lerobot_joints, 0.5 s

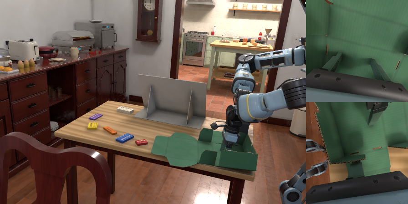R joints 94 30 -109 103 64 -54 -2, 435 -76 42, 12 23 -97, 99 -11 10, 0. L joints 100 13 -119 76 78 -55 66, 522 69 16, 13 -1 -99, -10 -99 0, 85. Torso joints 460. Base. Camera 846 1183 619, 1 -95 -32, -100 -3 5
{"right_j1.pos": 93.8, "right_j2.pos": 30.2, "right_j3.pos": -108.5, "right_j4.pos": 103.2, "right_j5.pos": 63.7, "right_j6.pos": -54.0, "right_j7.pos": -2.4, "right_grip.pos": 0, "left_j1.pos": 99.6, "left_j2.pos": 12.6, "left_j3.pos": -118.5, "left_j4.pos": 76.3, "left_j5.pos": 78.4, "left_j6.pos": -54.6, "left_j7.pos": 65.9, "left_grip.pos": 77, "t1.pos": 460.1, "forward.pos": 0.0, "left.pos": 0.0, "turn_left.pos": 0.0}

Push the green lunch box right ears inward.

{"right_j1.pos": 94.1, "right_j2.pos": 24.1, "right_j3.pos": -107.8, "right_j4.pos": 98.3, "right_j5.pos": 65.4, "right_j6.pos": -54.8, "right_j7.pos": -1.6, "right_grip.pos": 0, "left_j1.pos": 98.4, "left_j2.pos": 11.9, "left_j3.pos": -119.1, "left_j4.pos": 74.8, "left_j5.pos": 77.8, "left_j6.pos": -53.8, "left_j7.pos": 65.9, "left_grip.pos": 77, "t1.pos": 459.4, "forward.pos": 0.1, "left.pos": -0.1, "turn_left.pos": 0.0}
